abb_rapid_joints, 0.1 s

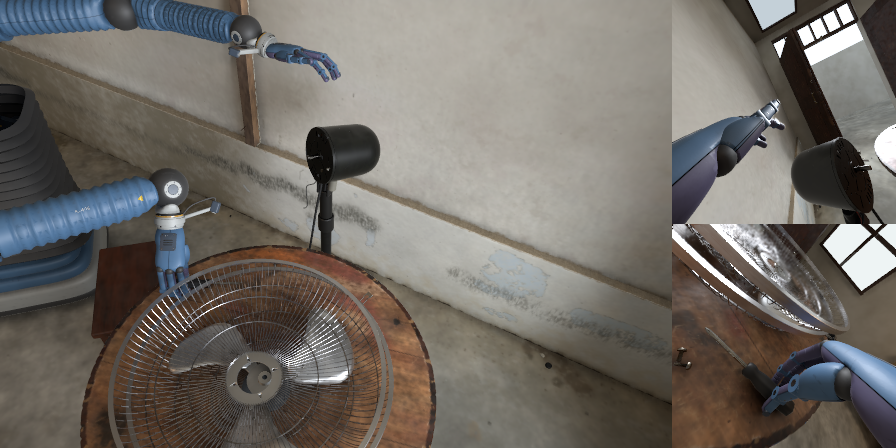R joints 131 80 -117 99 61 -104 119, 655 -750 692, -1 0 -100, -24 -97 0, 22, tips 14 23 144, 23 60 143, 6 61 142, -11 60 137. L joints 113 -8 -83 42 87 -20 23, 1034 -393 939, 25 -64 -72, -71 39 -59, 0, tips 62 -120 84, 33 -128 136, -18 -139 134, -20 -125 135. Torso joints 114. Camera 765 -1476 1616, 23 65 -73, 96 -29 5
T_ROB_R: MoveAbsJ [130.9,80.1,-117.3,98.7,60.9,-103.6,119.0], vmax, fine, tool0;
T_ROB_R: g_MoveTo 22.0;
T_ROB_R: Set_thumb [14.3,23.5,144.3];
T_ROB_R: Set_index [23.4,60.2,142.7];
T_ROB_R: Set_middle [6.4,60.8,142.5];
T_ROB_R: Set_ring [-10.7,59.5,137.4];
T_ROB_L: MoveAbsJ [113.1,-7.8,-83.2,42.4,87.3,-19.9,22.6], vmax, fine, tool0;
T_ROB_L: g_MoveTo 0.0;
T_ROB_L: Set_thumb [61.9,-120.0,83.7];
T_ROB_L: Set_index [32.7,-127.6,136.4];
T_ROB_L: Set_middle [-18.0,-138.8,133.7];
T_ROB_L: Set_ring [-20.4,-124.6,135.5];
Set_torso [113.9];

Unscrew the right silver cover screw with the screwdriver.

T_ROB_R: MoveAbsJ [130.5,80.2,-117.3,98.9,60.8,-103.3,119.2], vmax, fine, tool0;
T_ROB_R: g_MoveTo 7.0;
T_ROB_R: Set_thumb [16.3,52.8,142.4];
T_ROB_R: Set_index [21.1,44.4,136.7];
T_ROB_R: Set_middle [6.0,51.7,138.4];
T_ROB_R: Set_ring [-10.4,56.8,137.0];
T_ROB_L: g_MoveTo 0.3;
T_ROB_L: Set_thumb [61.5,-120.8,83.5];
T_ROB_L: Set_index [33.1,-127.5,136.6];
T_ROB_L: Set_middle [-20.2,-136.0,134.6];
T_ROB_L: Set_ring [-18.5,-126.5,134.7];
